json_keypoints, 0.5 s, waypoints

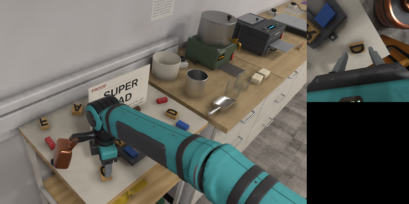R 607 -22 55, 0 0 -100, -93 36 0, 63. Camera 149 295 759, 53 -59 -61, -68 -73 11
{"arm": {"points": [607.0, -22.3, 174.6, 645.3, -37.3, 54.6, 568.1, -7.3, 54.7]}}

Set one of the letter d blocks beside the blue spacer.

{"arm": {"points": [607.6, -23.7, 144.9, 646.0, -38.4, 24.8, 568.8, -8.5, 25.0]}}
